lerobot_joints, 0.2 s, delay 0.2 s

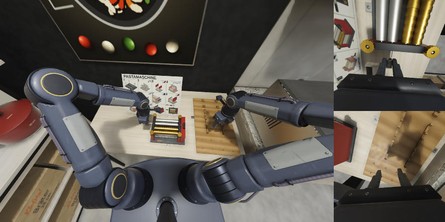R joints 69 20 60 121 -47 55 -2, 346 -332 1002, 0 0 -100, 35 -94 0, 46. L joints 0 41 20 111 -48 46 -43, 416 106 943, 0 0 -100, -99 14 0, 17. Torso joints 593. Base. Head -3 55. Camera 45 -5 1596, 57 -3 -82, -6 -100 0
{"right_j1.pos": 69.2, "right_j2.pos": 20.0, "right_j3.pos": 59.7, "right_j4.pos": 120.6, "right_j5.pos": -47.0, "right_j6.pos": 54.9, "right_j7.pos": -2.0, "right_grip.pos": 42, "left_j1.pos": 0.3, "left_j2.pos": 41.1, "left_j3.pos": 20.0, "left_j4.pos": 111.4, "left_j5.pos": -47.8, "left_j6.pos": 46.5, "left_j7.pos": -43.3, "left_grip.pos": 16, "t1.pos": 592.6, "forward.pos": 0.0, "left.pos": 0.0, "turn_left.pos": 0.0, "pan.pos": -3.4, "tilt.pos": 54.9}

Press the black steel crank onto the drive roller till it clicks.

{"right_j1.pos": 69.2, "right_j2.pos": 20.0, "right_j3.pos": 59.7, "right_j4.pos": 120.6, "right_j5.pos": -47.0, "right_j6.pos": 54.9, "right_j7.pos": -2.0, "right_grip.pos": 42, "left_j1.pos": -0.4, "left_j2.pos": 41.4, "left_j3.pos": 20.3, "left_j4.pos": 111.4, "left_j5.pos": -47.5, "left_j6.pos": 46.3, "left_j7.pos": -42.6, "left_grip.pos": 0, "t1.pos": 592.7, "forward.pos": 0.0, "left.pos": -0.1, "turn_left.pos": 0.0, "pan.pos": -3.3, "tilt.pos": 54.9}
